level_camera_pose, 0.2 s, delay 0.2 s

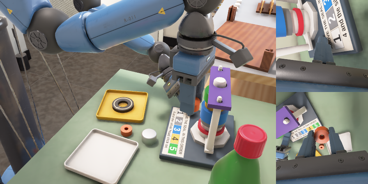R 108 344 447, 4 100 -1, -53 1 -85, 33. L 163 542 657, 42 55 -72, -28 84 47, 0. Base. Camera 1418, -1 58 81, 100 1 0
R527586362504600499447501415033 L541636414542555428472584547000 B500500500

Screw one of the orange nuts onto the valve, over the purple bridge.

R545585371500600500458500409029 L541638414542556429471583548000
